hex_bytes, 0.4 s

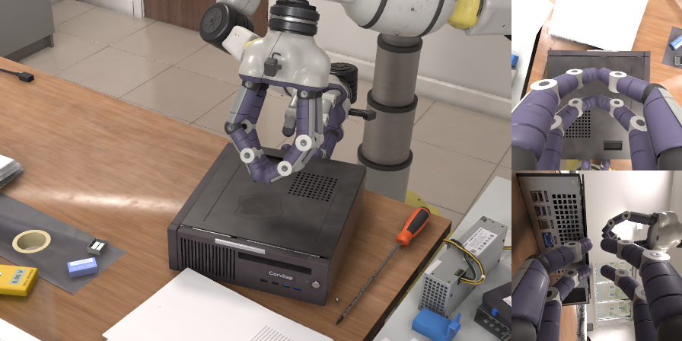R 113 817 1357, -32 -10 -94, 3 -100 9, 14, tips 30 -20 234, 29 20 234, -29 20 234, -29 -23 235. L 40 745 1136, -13 91 -39, -95 0 32, 0, tips 30 12 231, 29 -7 231, -29 -10 231, -29 9 231. Camera 930, 1 55 84, 100 -2 0

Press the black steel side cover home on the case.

7FB81380A8097FF7F5EE38008008008008008008008008008008147F68028017F98008007FFF9D8008CD84C8006E98838006F188280092388A
